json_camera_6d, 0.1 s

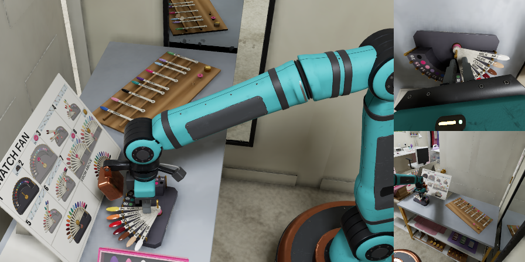R -128 190 1170, -3 75 66, 6 66 -75, 15. Camera 1729, 3 -75 -66
{"arm": {"position": [-0.128, 0.190, 1.170], "rotation": [0.997, -0.020, 0.069, 0.065, 0.661, -0.748], "gripper": 0.015}}

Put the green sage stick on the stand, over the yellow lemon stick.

{"arm": {"position": [-0.127, 0.172, 1.156], "rotation": [0.997, -0.019, 0.069, 0.065, 0.661, -0.748], "gripper": 0.015}}
